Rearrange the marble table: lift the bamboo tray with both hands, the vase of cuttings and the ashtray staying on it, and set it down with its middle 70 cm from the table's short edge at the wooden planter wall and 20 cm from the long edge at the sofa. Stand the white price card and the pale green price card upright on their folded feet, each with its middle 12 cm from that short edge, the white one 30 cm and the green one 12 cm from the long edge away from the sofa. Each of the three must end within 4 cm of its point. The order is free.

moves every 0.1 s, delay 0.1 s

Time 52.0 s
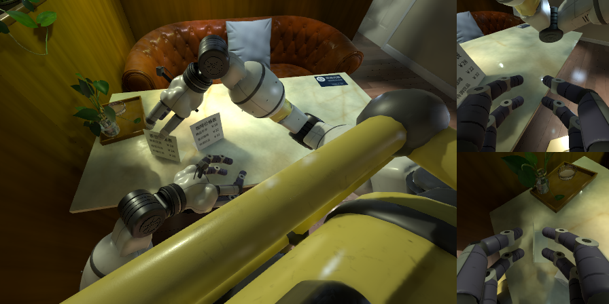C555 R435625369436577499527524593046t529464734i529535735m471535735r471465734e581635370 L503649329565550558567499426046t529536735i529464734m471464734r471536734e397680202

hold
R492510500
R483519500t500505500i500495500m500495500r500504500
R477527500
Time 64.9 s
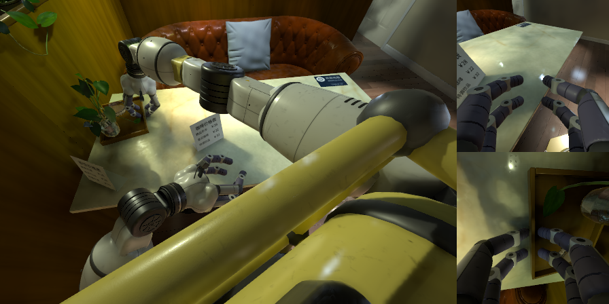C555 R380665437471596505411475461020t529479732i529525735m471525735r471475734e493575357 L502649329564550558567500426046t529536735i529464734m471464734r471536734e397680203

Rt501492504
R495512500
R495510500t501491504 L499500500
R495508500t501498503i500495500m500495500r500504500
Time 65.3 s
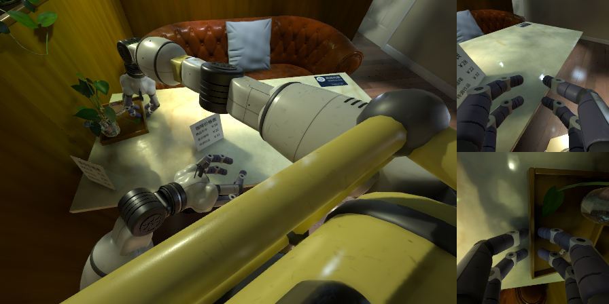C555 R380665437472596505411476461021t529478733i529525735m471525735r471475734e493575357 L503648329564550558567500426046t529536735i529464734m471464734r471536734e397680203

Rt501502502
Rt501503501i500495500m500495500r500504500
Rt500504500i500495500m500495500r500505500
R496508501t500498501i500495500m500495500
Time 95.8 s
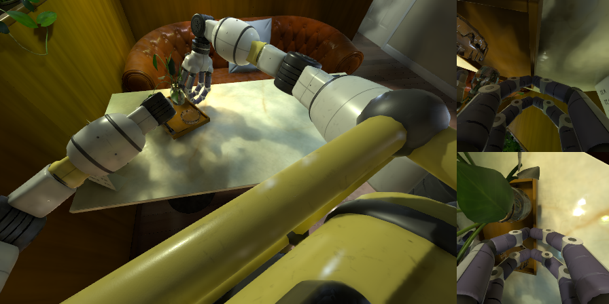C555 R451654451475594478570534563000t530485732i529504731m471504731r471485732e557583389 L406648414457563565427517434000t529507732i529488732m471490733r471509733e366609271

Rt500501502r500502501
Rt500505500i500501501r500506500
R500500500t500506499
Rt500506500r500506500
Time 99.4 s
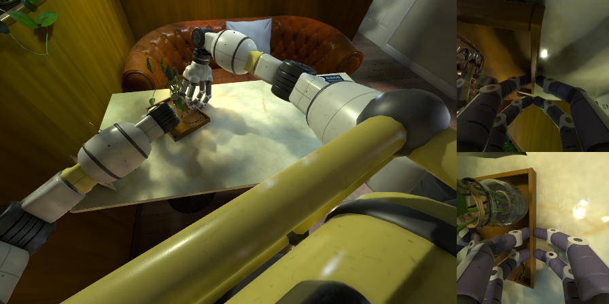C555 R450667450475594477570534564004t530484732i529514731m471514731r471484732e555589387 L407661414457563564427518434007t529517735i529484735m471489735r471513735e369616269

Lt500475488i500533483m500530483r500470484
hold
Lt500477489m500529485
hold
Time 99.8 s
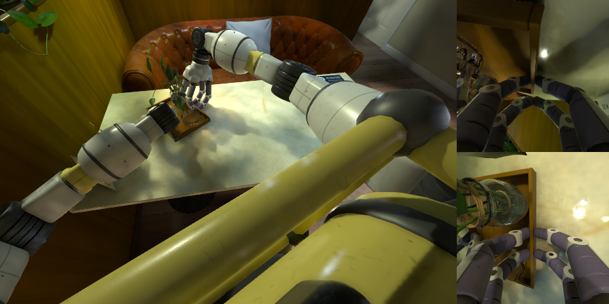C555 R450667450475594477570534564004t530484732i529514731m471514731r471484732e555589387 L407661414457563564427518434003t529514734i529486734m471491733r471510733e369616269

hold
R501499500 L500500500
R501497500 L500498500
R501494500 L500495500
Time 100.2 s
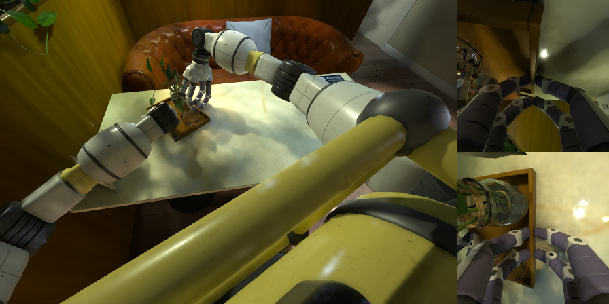C555 R450667450475594477570534564004t530484732i529514731m471514731r471484732e556589387 L407661414457563564427518434003t529514734i529486734m471491733r471510733e369616269

R500492500 L499492500t500482492i500526488m500522489r500478489
R500489501 L499490500m500523489r500477489
R500488501 L499490500t500480491i500530486m500526487r500474487
R500489501 L500491500t500478489i500533484m500529485r500471485
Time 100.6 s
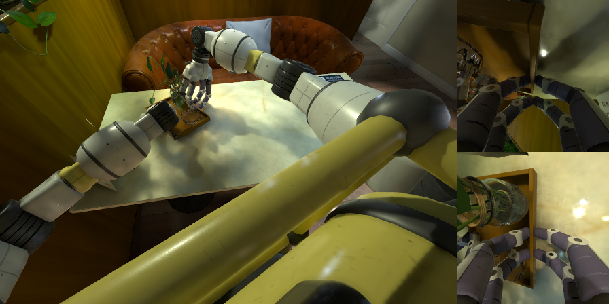C555 R450665450475594477570534563004t530485732i529514731m471514731r471484732e555588387 L407658414457563564427517434003t529514734i529485735m471491733r471511733e368614269

R500491500 L500493499
R501492500 L500496499
hold
hold
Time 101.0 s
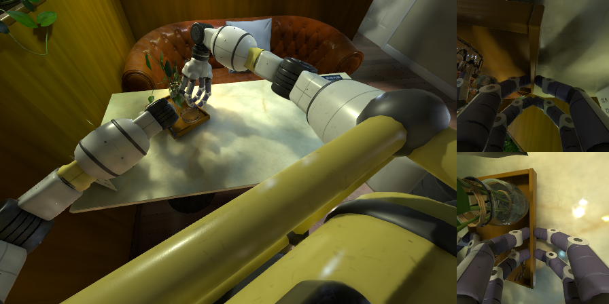C555 R450662450476594477570533563004t530484732i529514731m471514731r471484732e555587388 L407656414457563564427517434003t530514734i529485735m471491733r471510733e368614270

hold
R500490500 L500492499e498494502
R501482501 L500485500e497489504
R505475502 L502478502500501500500
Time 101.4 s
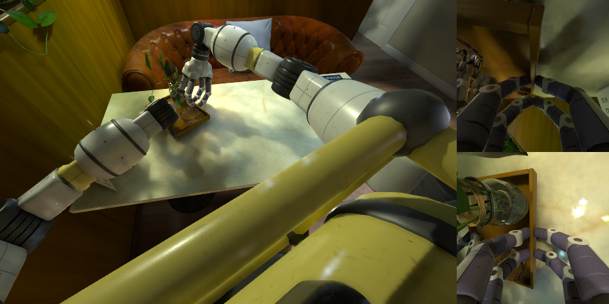C555 R450661450476594477570533563004t530485732i529514731m471514731r471484732e556586388 L407655414456563564427518434003t530514734i529486734m471491733r471510733e368612270

R510477502500501501500e515491504 L506479504
R517482504500503501500e525496504 L511483508500503500500
R525486506499505501500e531499504 L517487513500505500500
R533490507499507502500e540503505 L523492517500507500500
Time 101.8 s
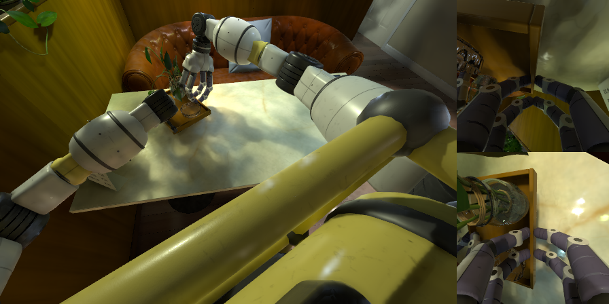C555 R455653451475595479572533561004t530484732i529514731m471514731r471484732e563584390 L410647417459563566425518436003t530514734i529485735m471491733r471510733e369608273

R539493508499508502500e546504504 L527494521500508500500
R544495509499509502500e549506502 L530496524500510500500
R544496509499509502500e548506500 L532496524500510500500
R544498509499509501500e546507497 L532498524501510500500
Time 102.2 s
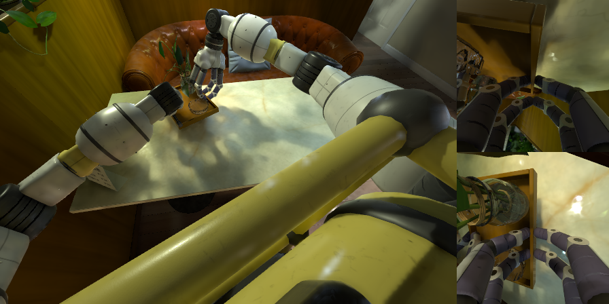C555 R470651455472594482579533552004t530485732i529514731m471514731r471484732e581586391 L422645426467564570418517445003t530514734i529485735m471491733r471510733e375605278

R545498510499510501500e545504497 L533499526501510500500
R544498509499510501500e544504495 L533500526501511500500
R543498508500509501500e543503494 L533499525500511500500
R543498508500509501500e542501493 L533499525501511500500
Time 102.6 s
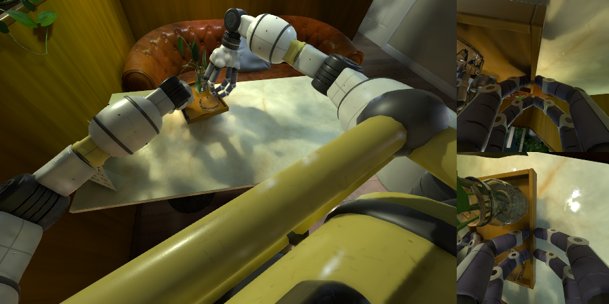C555 R487651459470594486585533540004t530484732i529514731m471514731r471484732e599587389 L435645437477564573411517457003t530514734i529485735m471491733r471510733e384602283

R542498508500509501500e539500493 L533499525501510500500
R542499508500509501500e538500492 L534501525501510500500
R541501508500509501500e537501491 L534502525500510500500
R539503508500508501500e533501491 L532504524501510500500
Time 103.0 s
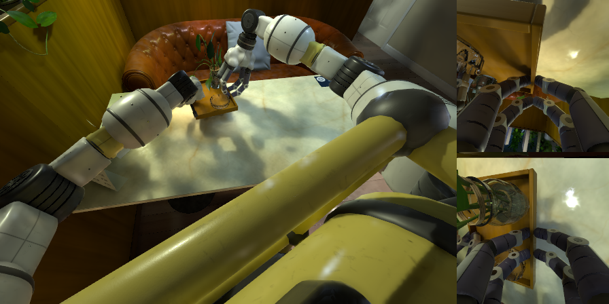C555 R504652463469594490590533528004t530485732i529514731m471514731r471484732e614587386 L450646448487564576406517470003t530514734i529485735m471491733r471510733e395599288

R534504507500507501500e529500491 L528506521501509500500
R528507505500506501500 L523509518501507499500
R523511504500505501500 L519512514501505500500
R516517503500504501500 L513518509501504500500
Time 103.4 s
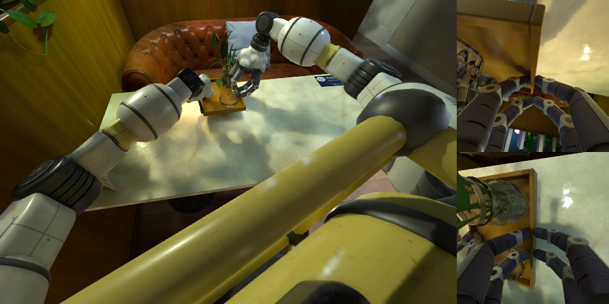C555 R517655465467594493592534518004t530485732i529514731m471514731r471484732e623588383 L461649457496564577404517480003t530514734i529485735m471491733r471510733e405598291

R510520502 L508522506501503500500
R505520500 L503522502
R502516500t500514494m500478490 L501520500
R501512500 L500514499
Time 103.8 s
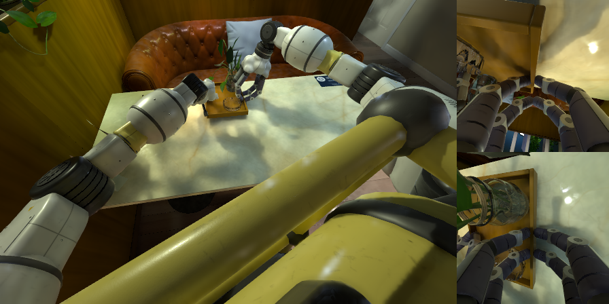C555 R520663466467594493593534515004t530485732i529514731m471514731r471484732e625591382 L464657459498564577403517483003t530514734i529485735m471491733r471510733e409600291

R501509500 L500511500
R501504500 L500506500
R501501499501500500500
hold
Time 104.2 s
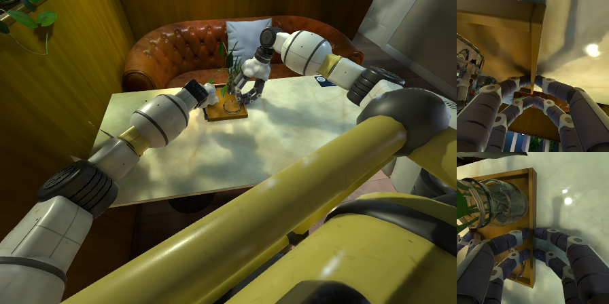C555 R520667466467594494593534516004t530484733i529514730m471513731r471483732e625593382 L464661459498563578403518483003t530514734i529486734m471491733r471510733e409603291

hold
R500498500500500500500 L500499500500500500500
hold
hold
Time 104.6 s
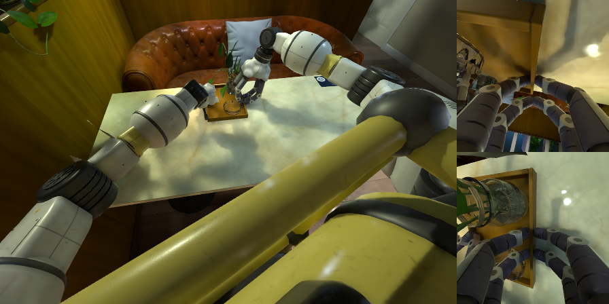C555 R521667466468595495593533516004t530484733i529514731m471513731r471483732e625592381 L465661459498563578403518483003t530514734i529485734m471491733r471510733e409603290

hold
R500497500500500500500
hold
Lm500528485r500472485
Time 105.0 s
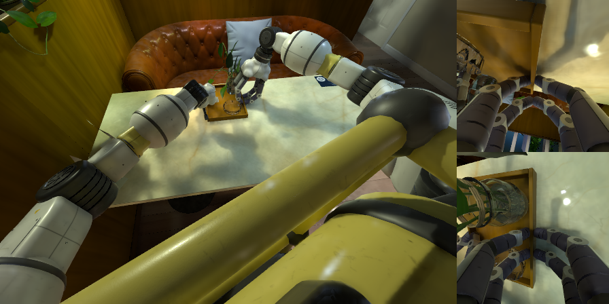C555 R520667466468595495593532515004t530484733i529514731m471513731r471483732e625592382 L464661459498563578403518484003t530514734i529486734m471491733r471510733e409603291

Lm500527485r500473485
R500497500500500500500 Lt500478490i500533483
Lm500526485r500474485
Lm500525485r500475486
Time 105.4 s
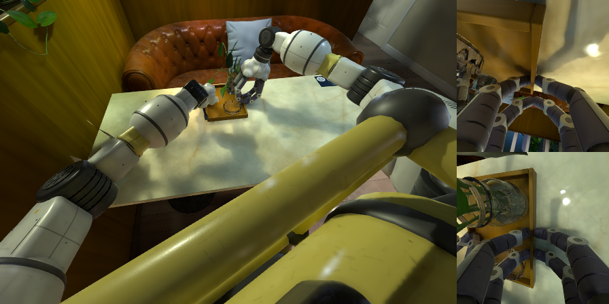C555 R520667466469595495594532515004t530484733i529514731m471513731r471483732e624592382 L464661459498563578403518484003t530514734i529486734m471492733r471511733e409603291

Lm500524485r500476486
Lm500523486
R500500500t500508496i500488495m500488495r500513494 Lt500488495i500519492m500511494r500490494
Rt500501500i500499500m500499500r500501500 Lt500499499i500502499m500496500r500505500
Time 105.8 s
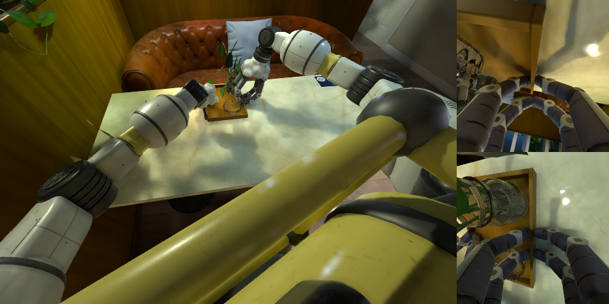C555 R520667466469595495594532515004t530484733i529514731m471513731r471483732e624592382 L464661459498563578403518484003t530514734i529486734m471491731r471510731e409603291

Rt500498500i500502500m500502500r500498500 Lt500502500i500498500m500492501r500509501
L500500500t500503500i500496500m500490501r500510501
Lt500507500i500492500m500487502r500511502
Lt500508500
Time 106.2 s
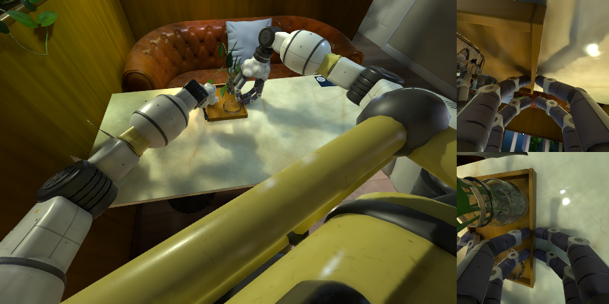C555 R520667466469595495594532515009t530482733i529516731m471515731r471481732e624592382 L464661459498563578403518484010t529518735i529482735m471482732r471520732e409603291

Lt500505500m500494502r500504502
Lt500501500i500499500
Lr500500501
Lm500501500
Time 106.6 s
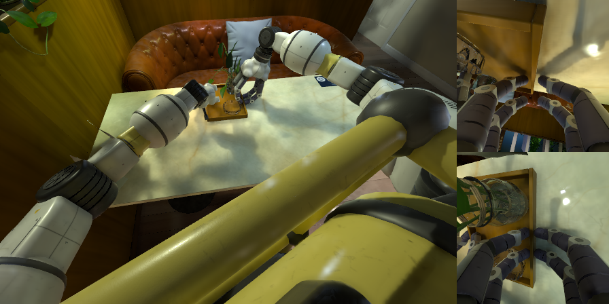C555 R520667466468595495593532515009t530482733i529516731m471515731r471481732e624592382 L464661459498563578403518484022t529524735i529476735m471474734r471526734e409603291

Lr500499500
hold
Rr500501500 Lm500501500r500499500
R504496500500500502500t500487501i500514502m500514502r500488501 L499495496t500511500i500489500m500490500r500510500
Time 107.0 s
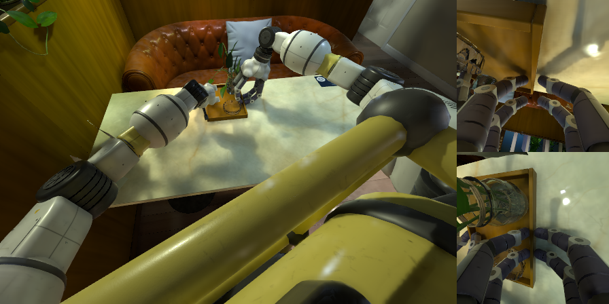C555 R520667466468595495593532515009t530482733i529516731m471515731r471481732e624592382 L464661459498563578403518484022t529524735i529476735m471475734r471525734e409603291

R512487501500500503500t500478501i500524503m500524503r500479501 L497485489500501500500t500514500i500486500m500486500r500514500
R523479501503502504500t500483501i500519503m500520503r500482502 L489479483501504500500m500489500r500511500
R533476497507506506500t500493500m500510501r500492501 L475481483502508500500
R541480493511509507500t500500501i500502501 L462486485503510499500
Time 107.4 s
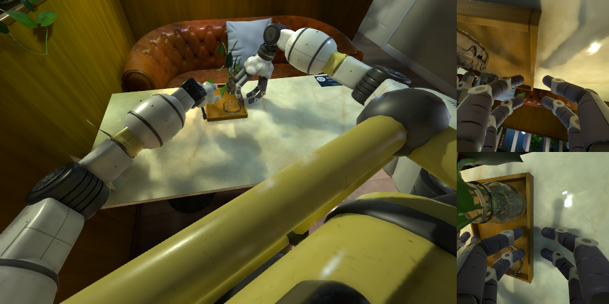C555 R526661467465594498592535515050t530462734i529537734m471537734r471462734e636590378 L462655454500562578402517487048t529537735i529463735m471463734r471537735e397604287

R542483491514510508500 L457487487504511499500
R536482489515508505500 L461483488502507498500
R525477490514504499500 L472476488498499498500e472487493
R514474493511500494500 L488469490495493498500e491479504
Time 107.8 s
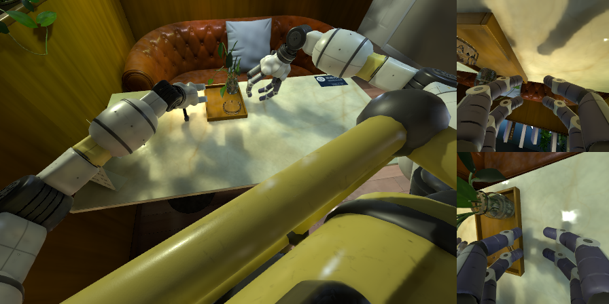C555 R542653464460589523592539511050t530462735i529538735m471538734r471462734e662582363 L447648449510558581402519498050t529538735i529463735m471462734r471538735e377603280

R508477498508499492500 L498470492494492499500
R506483501505499494500 L499478494495494499500
R502492501 L500489497497497500500
R500499501499500499500
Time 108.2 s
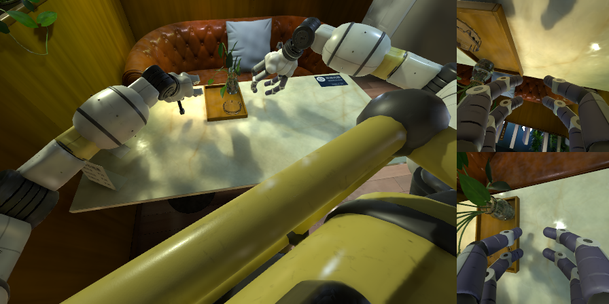C555 R545644464467589533594530515050t530462735i529538735m471538734r471462734e664579362 L445638446504563578403521488050t529538735i529463735m471462734r471538735e377598282

hold
R499500500
L501500499
hold
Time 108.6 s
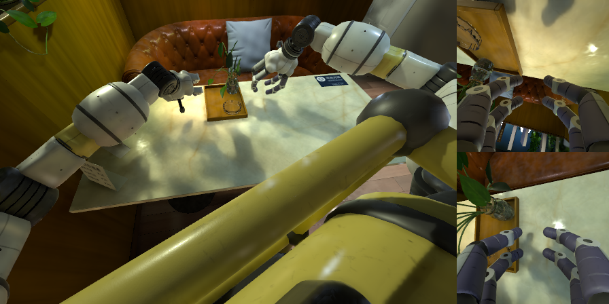C555 R545644464468589532595529515050t530462735i529538735m471538734r471462734e663580362 L444638445503564577403520487050t529538735i529463735m471462734r471538735e378597282

hold
hold
hold
hold
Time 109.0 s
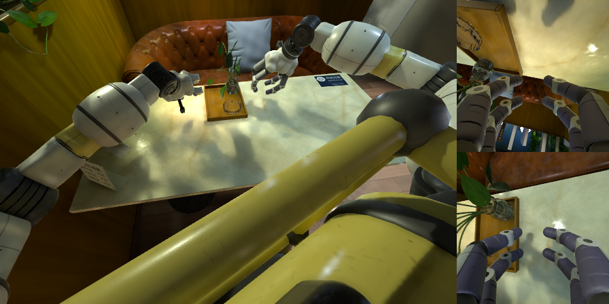C555 R545644464468589532595529515050t530462735i529538735m471538734r471462734e663579362 L445638445503564577403520487050t529538735i529463735m471462734r471538735e378597282

hold
hold
hold
hold
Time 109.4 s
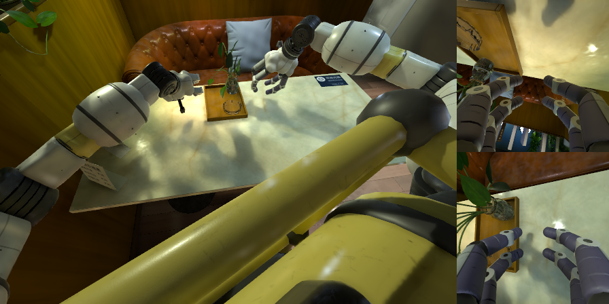C555 R545644464468589532595529515050t530462735i529538735m471538734r471462734e663580362 L445638445503564577403520487050t529538735i529463735m471462734r471538735e378597282

hold
hold
hold
hold
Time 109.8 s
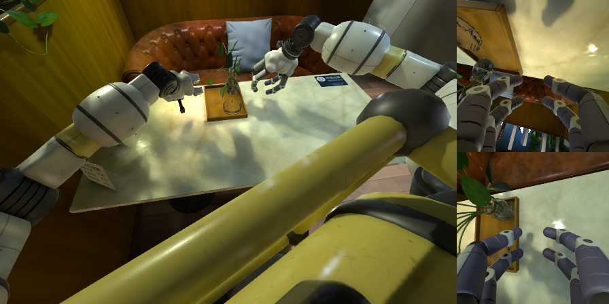C555 R545644464468589532595529515050t530462735i529538735m471538734r471462734e663580362 L445638445503564577403520487050t529538735i529463735m471462734r471538735e378597282

done
